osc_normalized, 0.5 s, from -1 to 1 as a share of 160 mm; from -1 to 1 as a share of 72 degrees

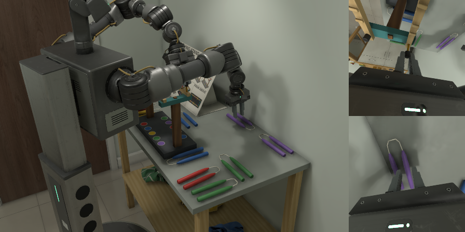R 676 -233 63, 12 -3 -99, -95 29 -12, 28. L 375 -188 319, -15 -51 -85, 96 -29 0, 13. Base. Camera -570 -1146 904, 59 65 -48, 72 -69 -4

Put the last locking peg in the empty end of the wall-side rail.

[0.000, 0.000, 0.000, 0.000, 0.000, 0.000, 0.49, 0.003, -0.002, -0.064, 0.000, 0.000, 0.000, 1.00, 0.000, 0.000, 0.000]
